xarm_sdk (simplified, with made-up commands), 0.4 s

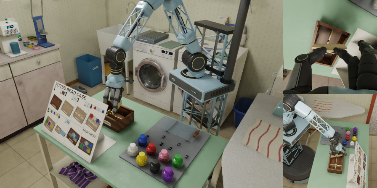R 655 25 978, 4 4 -100, 76 65 6, 19, tips 0 -22 176, 30 95 177, 0 20 178, -30 94 177. Camera 1099 1036 1670, -45 -74 -51, -86 51 1
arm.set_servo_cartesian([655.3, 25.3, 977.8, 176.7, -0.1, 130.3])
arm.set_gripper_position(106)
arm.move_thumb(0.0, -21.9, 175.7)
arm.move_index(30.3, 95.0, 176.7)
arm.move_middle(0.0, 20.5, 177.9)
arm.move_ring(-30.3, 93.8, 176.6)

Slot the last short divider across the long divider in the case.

arm.set_servo_cartesian([656.8, 21.0, 966.6, 176.9, 0.3, 129.3])
arm.set_gripper_position(23)
arm.move_thumb(0.0, -16.1, 174.0)
arm.move_index(30.3, 94.9, 176.8)
arm.move_middle(0.0, 10.2, 174.7)
arm.move_ring(-30.3, 94.0, 176.5)
